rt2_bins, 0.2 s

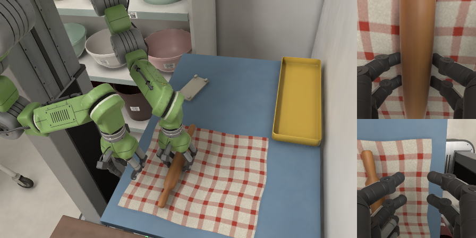R 247 -183 115, 0 0 -100, -100 -1 0, 30, tips 18 -23 146, 18 23 147, -18 23 147, -18 -23 147. L 348 -66 32, 0 1 -100, -100 0 0, 34, tips 18 25 146, 18 -25 146, -18 -25 146, -18 25 146. Base. Camera 625 -586 818, -31 63 -71, 94 33 -11

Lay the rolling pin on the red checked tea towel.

0 128 128 128 128 128 128 194 128 128 128 128 128 128 128 128 128 128 128 128 128 128 124 128 128 128 216 128 128 128 128 128 128 128 128 128 128 128 128 128 128 128
